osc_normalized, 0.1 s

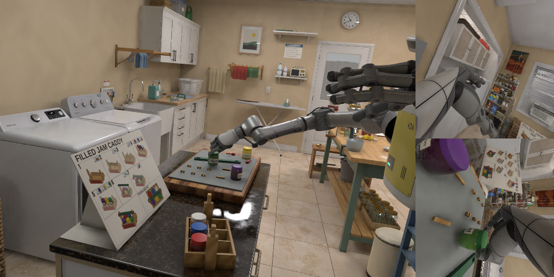R 765 -455 1051, 59 -39 -71, 55 83 0, 25, tips 14 21 134, 17 78 135, 7 47 75, -11 44 68. L 391 468 1435, 86 -37 -34, -49 -78 -40, 104, tips 9 10 133, 25 -112 135, 6 -113 135, -11 -113 131. Base. Camera 498 975 1465, 20 -95 -23, -97 -23 9

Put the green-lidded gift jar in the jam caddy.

[-0.015, 0.031, 0.116, -0.002, 0.013, 0.013, 0.81, 0.000, 0.000, 0.000, 0.000, 0.000, 0.000, 0.000, 0.000, -0.007, 0.000, 0.000, 0.000, 0.000, 0.000, 0.000, 0.000, 0.000, 0.000, -1.00, 0.000, 0.000, 0.000, 0.000, 0.000, 0.000, 0.000, 0.000, 0.000, 0.000, 0.000, 0.000, 0.000, 0.000, 0.000]
